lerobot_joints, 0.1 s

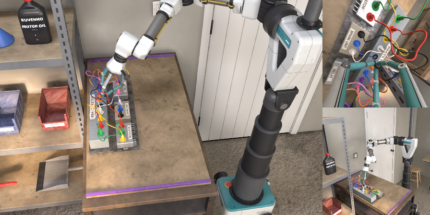R joints 90 40 -111 92 66 -56 63, 739 -218 150, 41 0 -91, 91 0 41, 9, tips 0 -13 197, 8 5 198, -10 5 198. Torso joints 546. Base. Camera 682 1005 1229, -12 -71 -70, -99 15 2
{"j1.pos": 89.6, "j2.pos": 39.8, "j3.pos": -110.8, "j4.pos": 91.9, "j5.pos": 65.6, "j6.pos": -56.1, "j7.pos": 63.4, "grip.pos": 5, "thumb_x.pos": 0.0, "thumb_y.pos": -13.0, "thumb_z.pos": 197.5, "index_x.pos": 8.1, "index_y.pos": 4.5, "index_z.pos": 198.3, "middle_x.pos": -9.8, "middle_y.pos": 4.8, "middle_z.pos": 198.3, "t1.pos": 545.8, "forward.pos": 0.0, "left.pos": 0.0, "turn_left.pos": 0.0}

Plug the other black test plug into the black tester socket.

{"j1.pos": 87.5, "j2.pos": 36.9, "j3.pos": -111.5, "j4.pos": 86.6, "j5.pos": 63.6, "j6.pos": -52.5, "j7.pos": 64.1, "grip.pos": 3, "thumb_x.pos": 0.0, "thumb_y.pos": -4.1, "thumb_z.pos": 194.2, "index_x.pos": -12.0, "index_y.pos": -2.6, "index_z.pos": 189.3, "middle_x.pos": 11.0, "middle_y.pos": -2.7, "middle_z.pos": 190.2, "t1.pos": 545.2, "forward.pos": 0.1, "left.pos": 0.0, "turn_left.pos": 0.0}
